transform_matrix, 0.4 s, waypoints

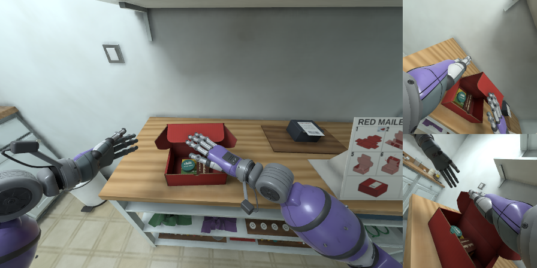R 452 -29 124, 43 45 -78, 53 57 62, 29, tips 55 104 75, 27 144 97, 5 153 102, -18 147 94. L 434 158 227, 26 -95 -18, -89 -31 33, 30, tips 55 -104 75, 27 -143 97, 4 -153 102, -17 -142 101. Base. Head -3 39. Camera 157 -4 501, 78 -4 -63, -5 -100 0
right matrix: -0.729 0.530 0.433 0.452 0.684 0.575 0.449 -0.029 -0.011 0.623 -0.782 0.124; gripper: 0.029; thumb: 0.055 0.104 0.075; index: 0.027 0.144 0.097; middle: 0.005 0.153 0.102; ring: -0.018 0.147 0.094
left matrix: 0.369 -0.892 0.261 0.434 -0.074 -0.308 -0.948 0.158 0.926 0.331 -0.180 0.227; gripper: 0.030; thumb: 0.055 -0.104 0.075; index: 0.027 -0.143 0.097; middle: 0.004 -0.153 0.102; ring: -0.017 -0.142 0.101
base: 0.000 0.000 0.000
head: -0.050 0.682

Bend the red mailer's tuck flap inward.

right matrix: -0.746 0.537 0.395 0.468 0.666 0.600 0.442 -0.048 0.001 0.593 -0.805 0.181; gripper: 0.030; index: 0.027 0.144 0.096; middle: 0.004 0.153 0.102; ring: -0.017 0.138 0.104
left matrix: 0.369 -0.892 0.261 0.434 -0.074 -0.308 -0.948 0.158 0.926 0.331 -0.179 0.227; index: 0.027 -0.144 0.097; middle: 0.004 -0.154 0.102; ring: -0.018 -0.145 0.097
head: -0.048 0.682
